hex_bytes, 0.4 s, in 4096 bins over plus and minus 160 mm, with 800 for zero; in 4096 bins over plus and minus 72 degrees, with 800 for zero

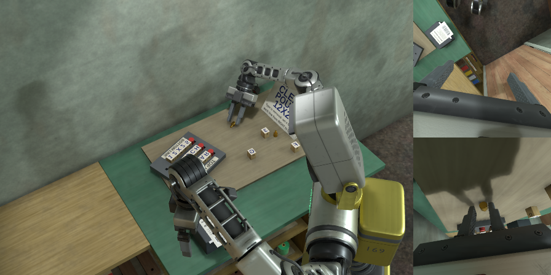R 48 1421 1389, -33 77 -55, 85 0 -52, 26. L -70 1005 635, 0 100 0, -23 0 -97, 110. Base. Camera 1453, -3 74 67, 100 4 0

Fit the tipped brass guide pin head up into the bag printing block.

82682480380A7FC80AFFF800800800800800800000800800800
